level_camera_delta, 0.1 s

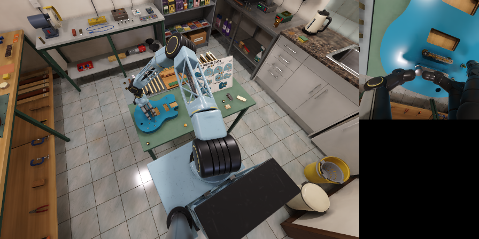R -304 1032 688, 2 100 -3, 68 -3 -73, 13, tips 0 -20 158, 30 116 164, 0 16 160, -30 115 164. Camera 1118, 0 87 49, 100 0 0

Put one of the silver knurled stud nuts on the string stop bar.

R498501498499500499497t500501499i500500500m500498499r500501500
